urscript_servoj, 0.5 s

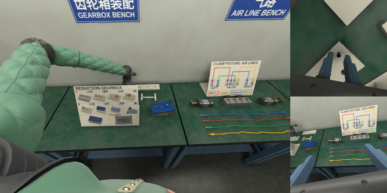R joints -14 47 68 135 -81 92 -10, 421 -583 1372, 77 40 -50, 46 -89 1, 110. L joints 88 46 -122 86 -89 56 1, 816 367 863, 0 0 -100, -63 -77 0, 24. Torso joints 833. Base. Head 16 47. Camera 137 20 1592, 65 19 -74, 28 -96 0
servoj([-0.2387, 0.8168, 1.1940, 2.3566, -1.4163, 1.6047, -0.1746]) # right
rq_move(0) # right
servoj([1.5415, 0.8034, -2.1358, 1.5071, -1.5543, 0.9770, 0.0176]) # left
rq_move(200) # left
set_torso([0.833])
set_base([0.000, 0.000, 0.0000])
set_head([0.2792, 0.8204])

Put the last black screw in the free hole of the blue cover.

servoj([1.5194, 0.7947, -2.1350, 1.4910, -1.5627, 0.9605, 0.0176]) # left
set_base([0.000, 0.000, 0.0001])
set_head([0.2782, 0.8202])
